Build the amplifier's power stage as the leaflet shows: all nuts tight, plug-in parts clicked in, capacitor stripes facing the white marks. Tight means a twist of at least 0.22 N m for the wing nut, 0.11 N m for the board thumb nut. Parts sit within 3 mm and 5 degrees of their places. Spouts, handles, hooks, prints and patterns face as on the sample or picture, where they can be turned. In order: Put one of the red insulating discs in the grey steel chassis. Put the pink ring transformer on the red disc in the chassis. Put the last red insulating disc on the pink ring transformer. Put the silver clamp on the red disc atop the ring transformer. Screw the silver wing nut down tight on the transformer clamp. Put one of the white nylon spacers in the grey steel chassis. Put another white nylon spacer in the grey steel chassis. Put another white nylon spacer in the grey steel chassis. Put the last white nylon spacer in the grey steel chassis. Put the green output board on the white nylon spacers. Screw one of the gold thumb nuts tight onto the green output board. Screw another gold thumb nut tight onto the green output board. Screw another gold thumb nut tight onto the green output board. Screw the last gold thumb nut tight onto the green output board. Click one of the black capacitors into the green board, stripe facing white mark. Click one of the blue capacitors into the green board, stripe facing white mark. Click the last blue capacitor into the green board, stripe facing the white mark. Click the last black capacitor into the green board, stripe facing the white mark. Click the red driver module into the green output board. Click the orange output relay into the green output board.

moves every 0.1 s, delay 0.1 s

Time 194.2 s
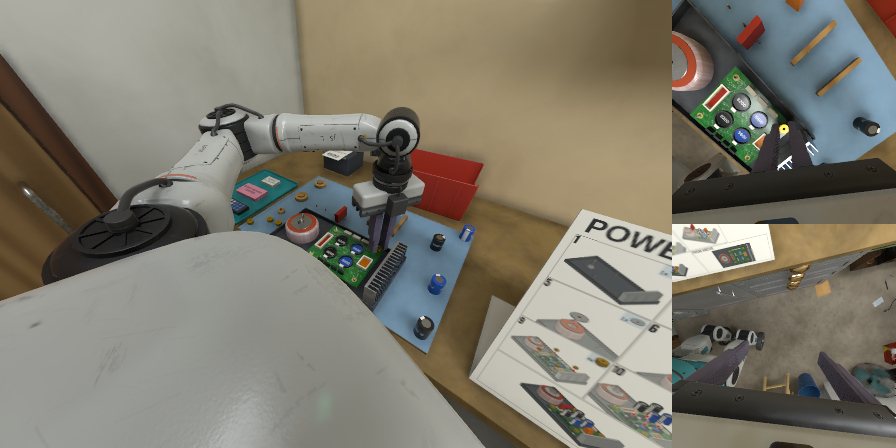C543 R598560166500600500553500415128e553508107 L525601337500600500594500533017e452541352 E558542

hold
hold
hold
hold
L500492500
L498484501
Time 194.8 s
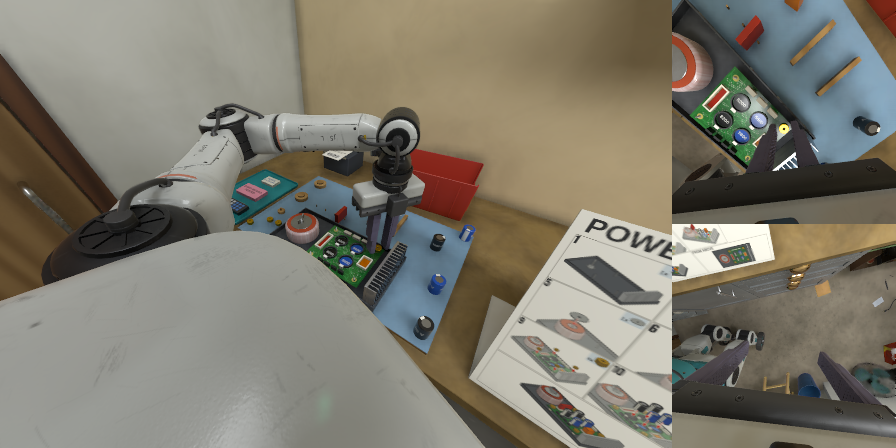C543 R598560166500600500553500415128e553508107 L525601337500600500595500532027e452541352 E558542

L488480505500496500500
L476481511500492500500
L463485516500488500500
L456490520500485500500
L453493521500485501500
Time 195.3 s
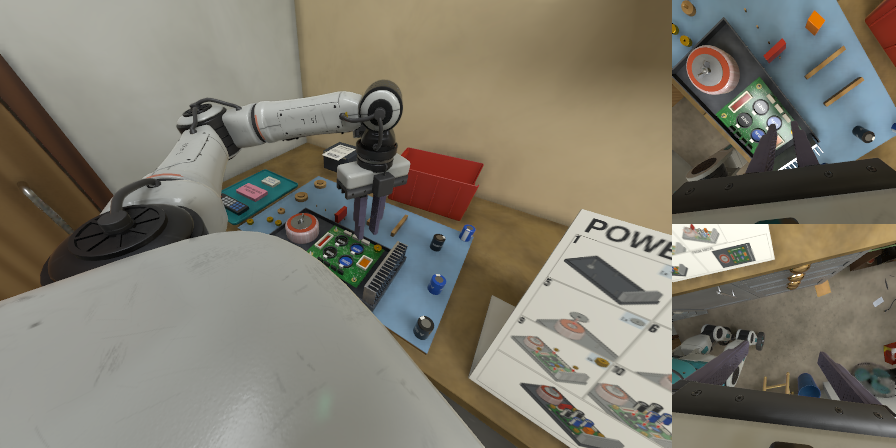C543 R598560166500600500553500415128e553508107 L518593340500600500592500540027e442539350 E558542

L452493522500485501503
L452493521500484500500
L452493521500484500500e462501476
L452495521500485501500e466502475
L453499521500485501503e470502475
